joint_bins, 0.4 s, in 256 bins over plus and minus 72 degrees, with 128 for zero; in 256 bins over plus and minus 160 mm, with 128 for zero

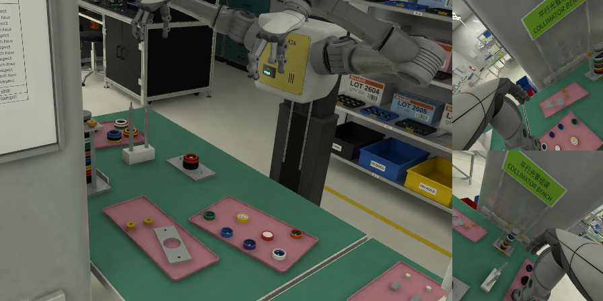R joints 91 72 -49 109 -99 97 -119, 555 -207 432, 0 0 -100, 100 -8 0, 81, tips 11 3 134, 25 99 136, 6 101 135, -11 44 71. L joints 79 80 -41 119 83 -92 56, 604 313 458, 0 0 -100, -100 1 0, 81, tips 11 -3 134, 25 -100 136, 6 -101 135, -11 -44 71. Torso joints 712. Base. Camera 1483 1000 755, -67 -61 -43, -70 71 9

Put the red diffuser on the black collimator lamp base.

111 138 124 143 117 119 142 155 129 132 128 128 119 128 128 122 128 128 128 128 104 135 126 138 114 148 129 132 130 118 129 128 137 128 128 139 128 128 128 128 128 128 128 128
